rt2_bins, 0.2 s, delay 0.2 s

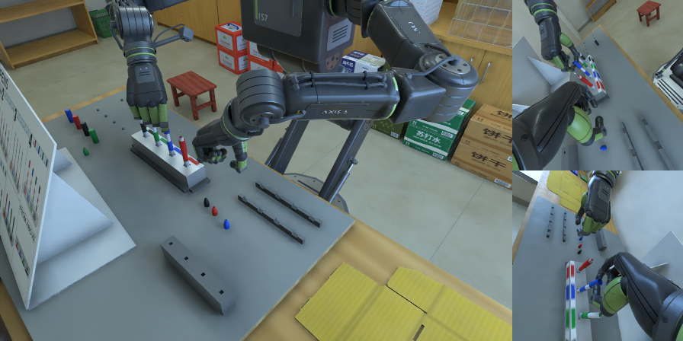R 498 28 947, 5 6 -100, 49 87 8, 2, tips 18 34 106, 19 57 108, 7 45 62, -11 43 56, -22 42 51. L 474 203 925, -1 -1 -100, -8 100 0, 9, tips 17 -30 106, 18 -64 108, 6 -43 74, -10 -40 66, -22 -39 60. Base. Camera 790 610 1361, -52 -54 -66, -70 72 -3

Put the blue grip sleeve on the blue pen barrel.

0 128 128 124 128 128 128 255 128 128 128 128 128 128 128 128 128 128 128 128 128 128 128 128 128 128 128 128 128 230 128 128 128 128 128 128 128 128 128 128 128 128 128 128 128 128 128 128
